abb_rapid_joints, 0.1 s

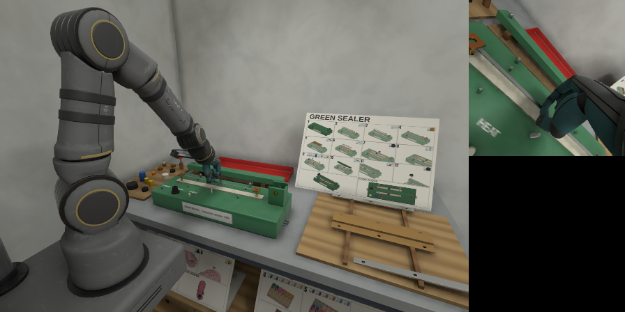R joints 24 5 20 135 -22 3 18, 448 -11 81, 0 -2 -100, 100 -3 0, 0, tips 15 32 90, 16 42 92, 6 38 54. Torso joints 558. Base. Camera -162 -403 437, 84 43 -34, 44 -90 -3
MoveAbsJ [23.6,5.4,20.2,135.2,-21.7,2.9,18.5], vmax, fine, tool0;
g_MoveTo 0.0;
Set_thumb [14.7,32.4,90.4];
Set_index [16.0,42.4,91.7];
Set_middle [5.6,37.6,54.1];
Set_torso [557.6];
Set_base [0.0,0.0,0.0];

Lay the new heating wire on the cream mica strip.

MoveAbsJ [16.3,6.3,12.9,135.2,-24.6,1.7,21.7], vmax, fine, tool0;
Set_thumb [15.4,35.6,89.0];
Set_index [16.5,38.7,89.3];
Set_middle [5.6,37.6,54.0];
